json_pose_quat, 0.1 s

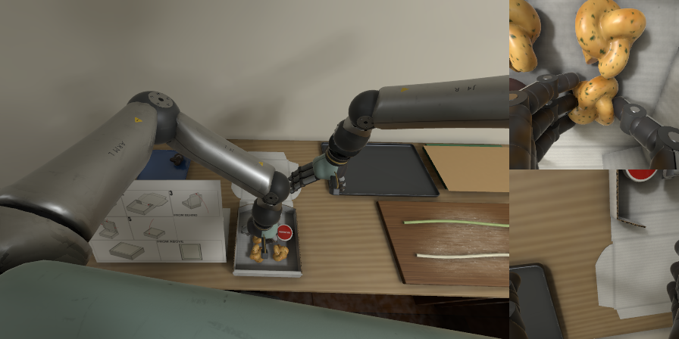R 505 -132 162, 0 10 -99, -12 99 10, 126, tips 0 -82 141, 23 81 143, 0 81 143, -23 81 143. L 372 32 24, 7 8 -99, -13 99 7, 32, tips 0 25 145, 23 -23 147, 0 -25 147, -23 -24 147. Base. Head 9 54. Camera 128 10 748, 57 9 -82, 15 -99 0
{"right": {"position": [0.505, -0.132, 0.162], "rotation": [0.001, -0.061, 0.997, 0.052], "gripper": 0.126, "thumb": [0.000, -0.082, 0.141], "index": [0.023, 0.081, 0.143], "middle": [0.000, 0.081, 0.143], "ring": [-0.023, 0.081, 0.143]}, "left": {"position": [0.372, 0.032, 0.024], "rotation": [0.037, -0.062, 0.997, 0.036], "gripper": 0.032, "thumb": [0.000, 0.025, 0.145], "index": [0.023, -0.023, 0.147], "middle": [0.000, -0.025, 0.147], "ring": [-0.023, -0.024, 0.147]}, "base": [0.000, 0.000, 0.000], "head": [0.150, 0.950]}

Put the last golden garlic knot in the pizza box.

{"right": {"index": [0.023, 0.081, 0.142], "middle": [0.000, 0.081, 0.142], "ring": [-0.023, 0.081, 0.142]}, "left": {"gripper": 0.055, "thumb": [0.000, 0.037, 0.145], "index": [0.023, -0.037, 0.147], "middle": [0.000, -0.035, 0.147], "ring": [-0.023, -0.035, 0.147]}}
